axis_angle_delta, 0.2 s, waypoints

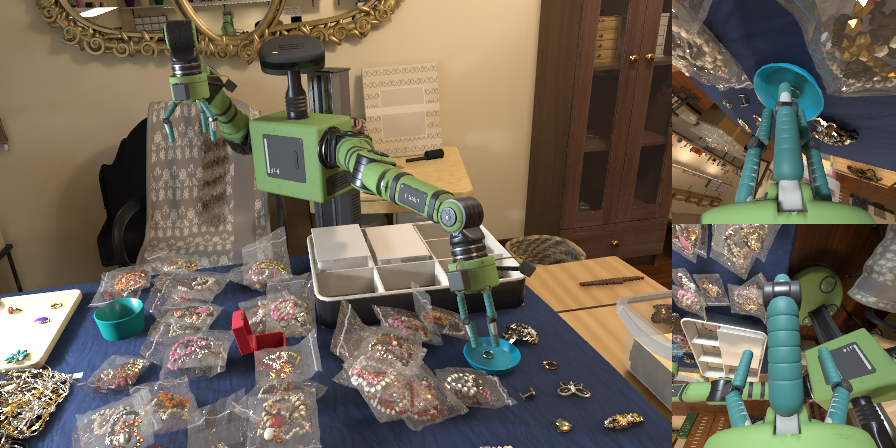R 457 43 343, 0 0 -100, 0 -100 0, 102. L 453 765 40, 26 37 -89, -51 -73 -46, 33. Camera 1262 1072 623, -73 -57 -38, -60 80 -6

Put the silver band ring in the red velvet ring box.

left position: 0.4 0.8 -0.7
